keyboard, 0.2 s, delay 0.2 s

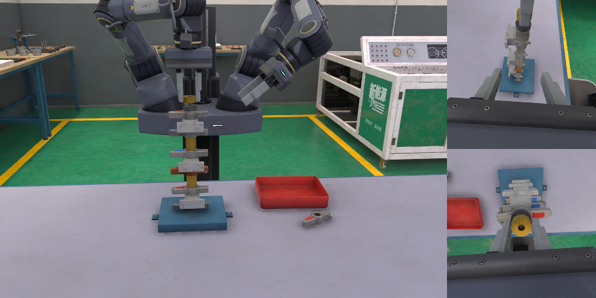R -85 207 984, 0 100 1, -99 0 -12, 31. L 56 210 997, -77 64 -6, -9 0 100, 62. Base. Camera 548, 0 33 94, 100 0 0

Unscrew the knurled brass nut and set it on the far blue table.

R> a15 r9 s3 e4 x31
